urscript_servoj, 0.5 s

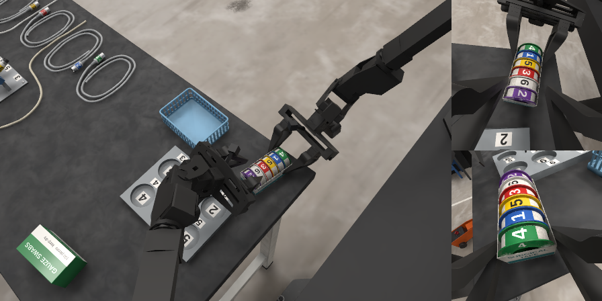R joints 34 27 123 -70 -36 -145, 374 -121 818, 17 78 -61, 98 -20 1, 52. L joints 46 40 75 52 48 93, 389 -39 876, -13 -70 -71, -98 20 -2, 45. Camera 182 192 1512, 38 -32 -87, -73 -68 -7
servoj([0.5977, 0.4681, 2.1494, -1.2244, -0.6215, -2.5255]) # right
rq_move(55) # right
servoj([0.8008, 0.7067, 1.3107, 0.9008, 0.8301, 1.6299]) # left
rq_move(81) # left

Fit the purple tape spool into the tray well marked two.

servoj([0.5981, 0.4688, 2.1491, -1.2199, -0.6215, -2.5281]) # right
rq_move(68) # right
servoj([0.8011, 0.7166, 1.3127, 0.8992, 0.8182, 1.6195]) # left
